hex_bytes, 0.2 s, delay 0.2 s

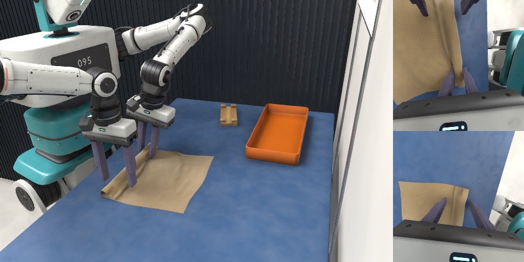R -227 483 697, 0 100 -1, -93 0 38, 75. L -176 497 848, -22 97 10, -90 -24 35, 27. Base. Camera 515, -2 45 89, 100 5 0

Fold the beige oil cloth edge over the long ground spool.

7FE8138287FA7FE7F69AE800800800800800800DE7800800800
